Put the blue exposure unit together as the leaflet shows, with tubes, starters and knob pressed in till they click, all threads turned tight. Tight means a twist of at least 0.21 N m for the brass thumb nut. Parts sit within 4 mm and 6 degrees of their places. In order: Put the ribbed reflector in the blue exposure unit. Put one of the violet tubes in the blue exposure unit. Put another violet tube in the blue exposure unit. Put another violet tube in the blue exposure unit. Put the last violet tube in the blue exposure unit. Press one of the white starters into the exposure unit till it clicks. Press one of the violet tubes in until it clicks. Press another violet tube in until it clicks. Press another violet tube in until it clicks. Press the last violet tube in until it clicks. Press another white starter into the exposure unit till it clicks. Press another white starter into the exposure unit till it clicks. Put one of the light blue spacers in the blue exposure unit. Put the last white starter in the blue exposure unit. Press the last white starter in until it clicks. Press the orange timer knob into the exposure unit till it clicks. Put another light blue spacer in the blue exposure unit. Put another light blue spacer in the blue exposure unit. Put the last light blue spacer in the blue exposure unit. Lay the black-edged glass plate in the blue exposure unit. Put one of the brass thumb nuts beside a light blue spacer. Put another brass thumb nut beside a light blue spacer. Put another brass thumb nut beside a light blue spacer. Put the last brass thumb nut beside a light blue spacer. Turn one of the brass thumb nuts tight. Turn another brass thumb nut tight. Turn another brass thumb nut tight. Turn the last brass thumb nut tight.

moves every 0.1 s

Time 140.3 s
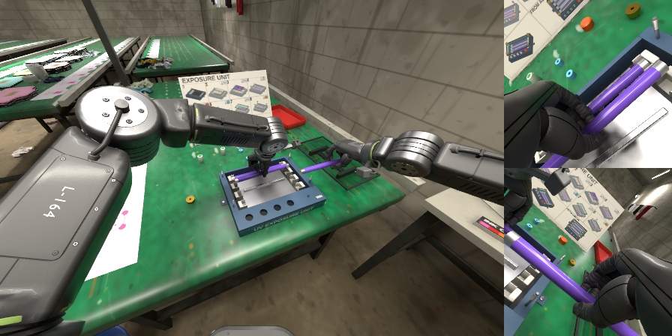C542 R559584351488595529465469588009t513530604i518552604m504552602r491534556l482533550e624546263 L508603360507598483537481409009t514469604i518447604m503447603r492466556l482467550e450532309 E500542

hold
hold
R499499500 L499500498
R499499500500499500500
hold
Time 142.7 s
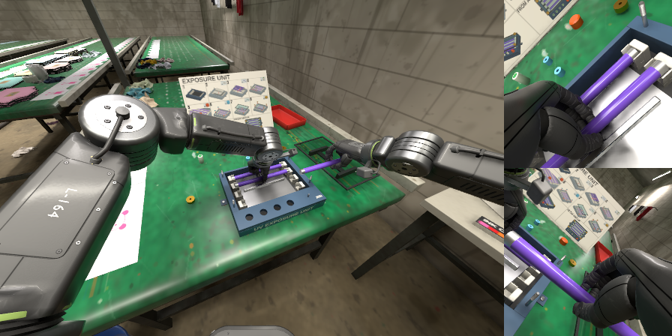C542 R559584351488595529464469588009t513530604i518552604m504552602r491534556l482533550e624546263 L508609360509598483531481407009t514469604i518447604m503448602r492466556l482467550e448535311 E500542

Lt500486494
hold
hold
hold
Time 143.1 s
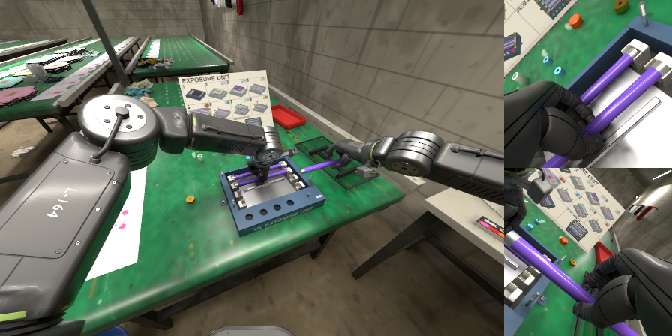C542 R559584351488595529464469588009t513530604i518552604m504552602r491534556l482533550e624546263 L508609360509598483531481407009t514469604i518448604m503448602r492466556l482467550e448535311 E500542

hold
L499499499t501486495i500507498m500506497
Lt500494498i500503499m500503499
L499498499t500501500i500499500m500499500
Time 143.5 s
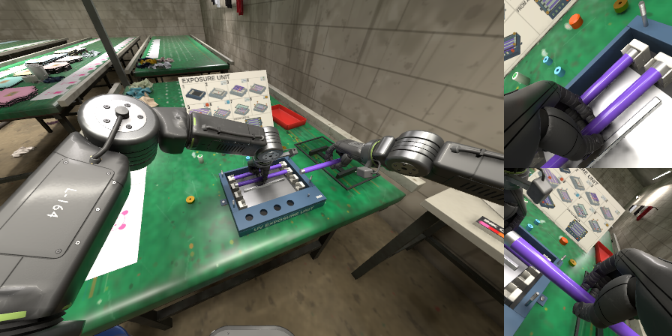C542 R559584351488595529464469588009t513530604i518552604m504552602r491534556l482533550e624546263 L508609359509598483531481407010t514470604i519447604m503448602r492466556l482467550e448535310 E500542

hold
Lt500501500i500498500m500498500
Lt500502500i500498500m500498500
L499498499t500503500i500496500m500496500
R498499497 Lt500503500i500497500
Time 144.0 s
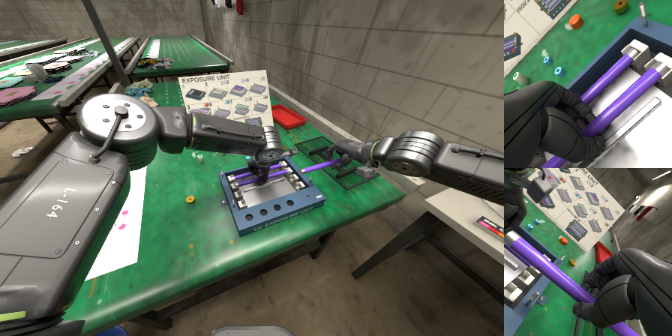C542 R559584351488595529464469588009t513530604i518552604m504552602r491534556l482533550e624546263 L508608359509598483531481407016t514473604i518444604m503446602r492466556l482467550e448535310 E500542

R490499489 L499498499i499500500m500495501
R480500479 L499497499i500502500
R467501466 L498489501
R456501459 L497478503
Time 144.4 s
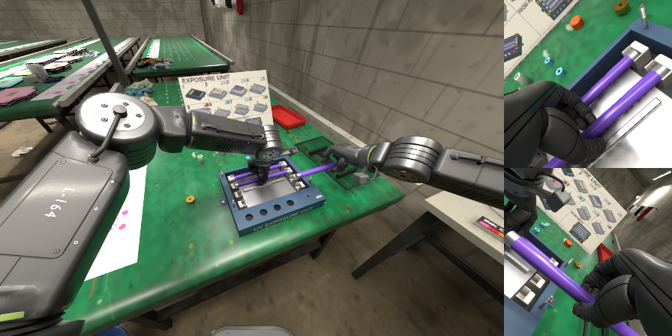C542 R555584347488595529464469588009t513530604i518552604m504552602r491534556l482533550e624547262 L508608359509598483531481407019t514475604i518443605m503443603r492466556l482467550e447534310 E500542

R445501463 L497466502
R437501475e479484544 L496458501t499504500i500499500m501500501
R434502497e465481561 L487454500501500500500t499505500i501498500
R435503517e456481566 L474454499502500501500i501497500m501501501
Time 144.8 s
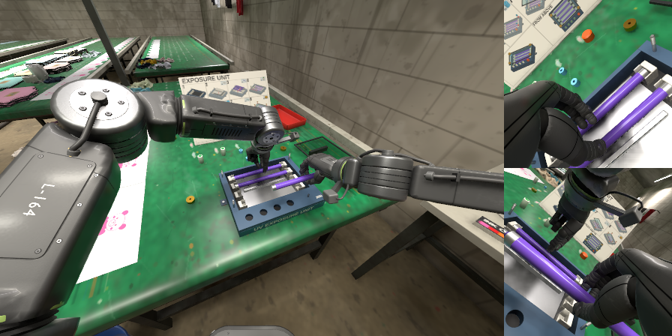C542 R534585337488595529464469588009t513530604i518552604m504552602r491534556l482533550e618543275 L506595361509598483531481407023t514477604i518444604m504441604r492466556l482467550e445529309 E500542

R439506531e449487564 L457465498504500502500t499503500i501498501m501500501e465474486
R444511537e449496556 L443478497505500503500i501498501e459471482
R457525531e458509543 L433488496506500504500e453475479
R471537522e470520531 L429493496507500504500
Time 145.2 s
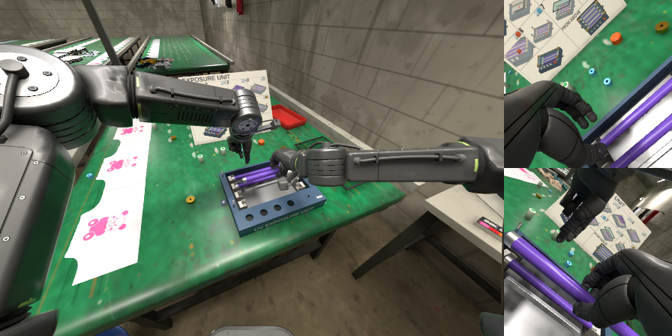C542 R516589347488595528464470588009t513530604i518552604m504552602r491534556l482533550e601540294 L490585360506599489531487406027t513480604i520441605m505441605r492466556l482467550e432519302 E500542

R485543511e483526519 L428496496507500504500e443497479
R494539505e491525511 L430497496507500504500e445502478
R499527501 L439497497506500504500
L452498497505500504500
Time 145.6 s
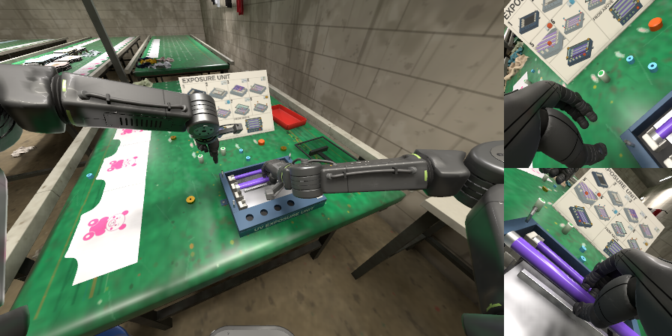C542 R512601350488595528464469588009t513530604i518552604m504552602r491534556l482533550e597548299 L469584359503600496531496405027t513480604i520441605m505441605r492466556l482467550e413518294 E500542

L470498498
hold
hold
L500500499
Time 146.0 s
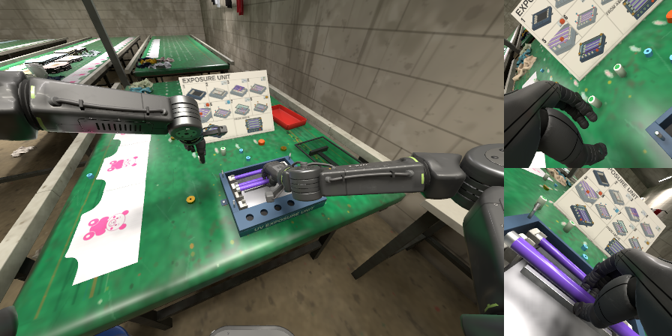C542 R512603350488595529464469588009t513530604i518552604m504552602r491534556l482533550e597548299 L458584359500600500531500405027t513480604i520441605m505441605r492466556l482467550e408518291 E500542

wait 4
R501499499 L501499499
hold
hold
hold
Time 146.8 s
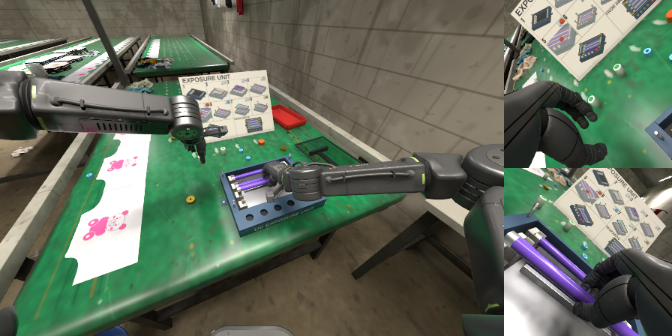C542 R512603350488595529464469588009t513530604i518552604m504552602r491534556l482533550e597548299 L459584359500600500532500405027t513480604i520441605m505441605r492466556l482467550e408518291 E500542

hold
R502501500499498502500 L500500499
R503504500499495503500
R503506500499495503500
R502506499
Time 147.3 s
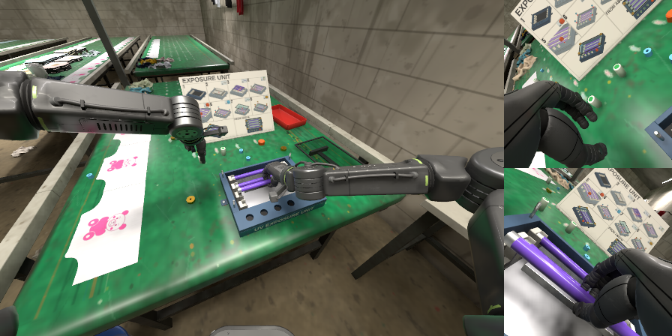C542 R513604351485595527461469587009t513530604i518552604m504552602r491534556l482533550e599549298 L459584359500600500532500405027t513480604i520441605m505441605r492466556l482467550e408518292 E500542

R501506499
R500506499500500501500
R500506499
R500507499
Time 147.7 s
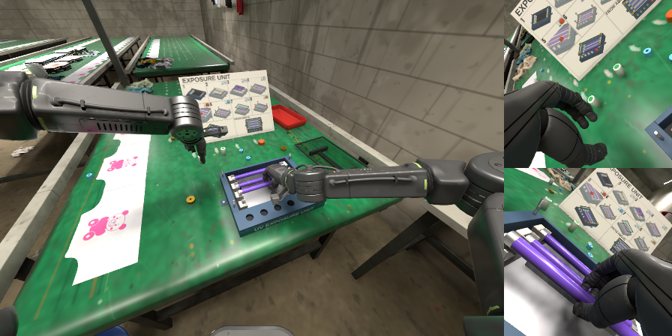C542 R513607350483595527461469587009t513530604i518552604m504552602r491534556l482533550e599551298 L459584359500600500532500405027t513480604i520441605m505441605r492466556l482467550e408518292 E500542

R500507499
R500507499
R500506499
R500505499
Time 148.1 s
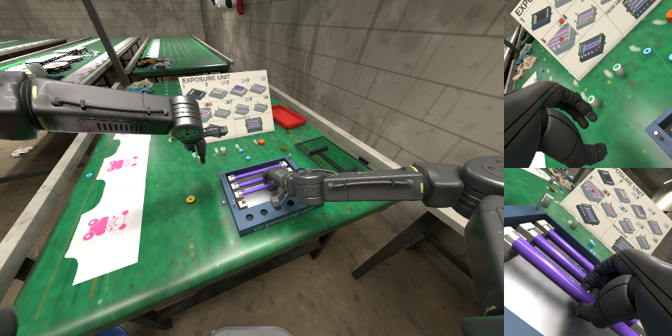C542 R513609351483595527461469587009t514530604i518552604m504552602r491534556l482533550e599553298 L459584359500600500532500405027t513480604i520441605m505441605r492466556l482467550e408518292 E500542

R500503499
hold
hold
hold
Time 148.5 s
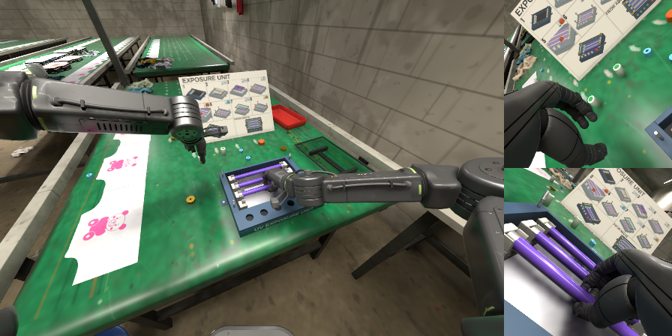C542 R513610351483595527461469587009t514530604i518552604m504552602r491534556l482533550e599554298 L459584359500600500532500405027t513480604i520441605m505441605r492466556l482467550e408518292 E500542

Rt501511496i500495498m500495498 L485501492505500501500t500501500m500499500
Rt500502500i500499500m500499500 L468502485510499503500
R500498498t500499500i500501500m500501500 L448504477515497505500e458507468
Rt500499500i500502500m500502500 L439506473518497505500e452513461
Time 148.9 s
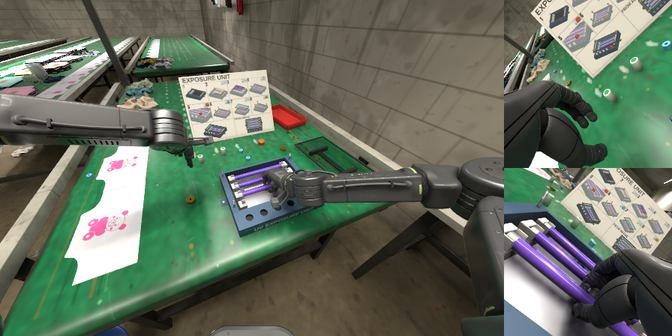C542 R513610350483595527461469587012t514529605i519553604m504553603r491534556l482533550e599554298 L450585355496600509533510406028t513481604i520441605m505440605r492466556l482467550e400520286 E500542

Rt500499500i500502500m500502500 L446513475516497505500e456522466
R500499498t500498500i500502500m500502500 L461518481511498503500e464530476
Rt500496500i499504500m500504500 L479515489506499502500e480525489
R501499499m500503500 Le490515496
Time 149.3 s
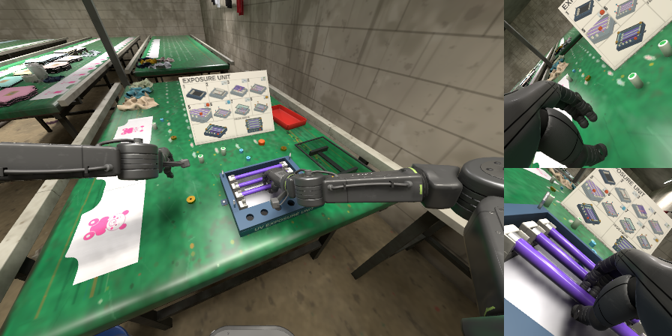C542 R513610350483595527461469587018t514526605i518557604m504557603r491534556l482533550e600554298 L434590349492597524534526410028t513481604i520441605m505440605r492466556l482467550e387528276 E500542

R502499498t500495499i500502500 L497503498
R502497498t499495500i501501501m501501502
R502488496i502500501
R503475495e503483496
